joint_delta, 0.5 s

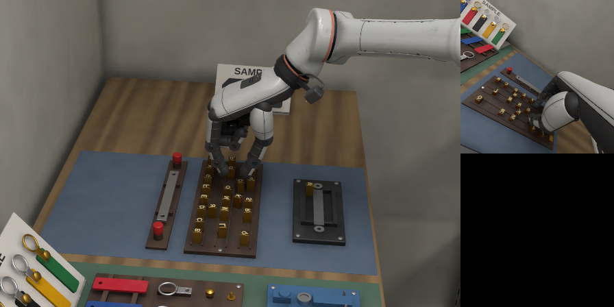R joints 25 5 101 21 57 -76, 626 -134 70, 4 3 -100, 95 31 4, 6, tips 21 46 177, 22 87 178, 9 61 105, -14 57 94, -30 55 85. Torso joints 285. Base. Camera 169 947 799, 34 -79 -51, -91 -41 3

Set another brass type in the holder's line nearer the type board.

R491509506521472498501t500500500i501500500m500500500r500500500l500500500 B500500500
